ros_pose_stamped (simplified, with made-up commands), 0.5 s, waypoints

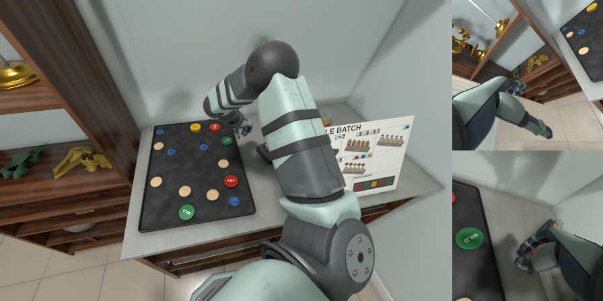R 495 -438 126, -1 0 -100, 2 -100 0, 15, tips 13 25 105, 20 53 105, 5 53 105, -8 33 55. L 380 229 321, 0 0 -100, -100 0 0, 81, tips 13 10 103, 18 -89 104, 3 -89 105, -11 -90 102. Base. Head -39 49. Camera 115 -49 640, 51 -41 -75, -63 -78 0
right_pose: {position: {x: 0.4954, y: -0.4383, z: 0.1256}, orientation: {x: 1.000, y: 0.010, z: -0.004, w: 0.000}}
right_gripper: {position: 0.0150}
right_thumb: {thumb_x: 0.0129, thumb_y: 0.0254, thumb_z: 0.1046}
right_index: {index_x: 0.0199, index_y: 0.0528, index_z: 0.1051}
right_middle: {middle_x: 0.0050, middle_y: 0.0531, middle_z: 0.1050}
right_ring: {ring_x: -0.0085, ring_y: 0.0334, ring_z: 0.0550}
left_pose: {position: {x: 0.3796, y: 0.2288, z: 0.3209}, orientation: {x: 0.706, y: -0.708, z: 0.000, w: 0.000}}
left_gripper: {position: 0.0806}
left_thumb: {thumb_x: 0.0126, thumb_y: 0.0103, thumb_z: 0.1033}
left_index: {index_x: 0.0177, index_y: -0.0890, index_z: 0.1043}
left_middle: {middle_x: 0.0034, middle_y: -0.0895, middle_z: 0.1053}
left_ring: {ring_x: -0.0106, ring_y: -0.0901, ring_z: 0.1021}
base: {forward: 0.0000, left: 0.0000, turn_left: 0.000}
head: {pan: -0.676, tilt: 0.849}

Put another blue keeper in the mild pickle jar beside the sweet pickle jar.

right_pose: {position: {x: 0.5765, y: -0.3379, z: 0.1086}, orientation: {x: 0.956, y: 0.293, z: -0.004, w: -0.002}}
right_thumb: {thumb_x: 0.0129, thumb_y: 0.0255, thumb_z: 0.1045}
right_index: {index_x: 0.0199, index_y: 0.0527, index_z: 0.1051}
right_middle: {middle_x: 0.0049, middle_y: 0.0525, middle_z: 0.1050}
right_ring: {ring_x: -0.0085, ring_y: 0.0334, ring_z: 0.0551}
left_pose: {position: {x: 0.3797, y: 0.2291, z: 0.3208}, orientation: {x: 0.706, y: -0.708, z: 0.001, w: 0.000}}
base: {forward: 0.0000, left: -0.0001, turn_left: 0.000}
head: {pan: -0.674, tilt: 0.849}
